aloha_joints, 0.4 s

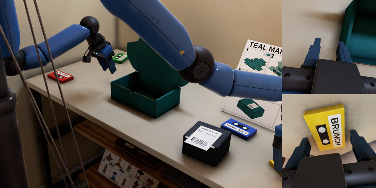R joints 39 37 41 -15 -77 -95, 480 -615 36, -13 -22 -97, 86 -51 0, 87. L joints -9 -7 115 -4 -84 8, 479 170 117, 43 0 -90, 0 -100 0, 36. Torso joints 753. Base. Camera -430 -801 680, 67 58 -46, 66 -75 2
[-0.148, -0.118, 2.014, -0.064, -1.460, 0.145, 0.39, 0.684, 0.653, 0.719, -0.265, -1.339, -1.665, 0.92, 0.753, 0.000, 0.000, 0.000]

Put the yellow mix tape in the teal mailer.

[-0.149, -0.118, 2.014, -0.064, -1.460, 0.145, 0.39, 0.684, 0.687, 0.599, -0.271, -1.253, -1.642, 0.92, 0.753, 0.000, 0.000, 0.000]
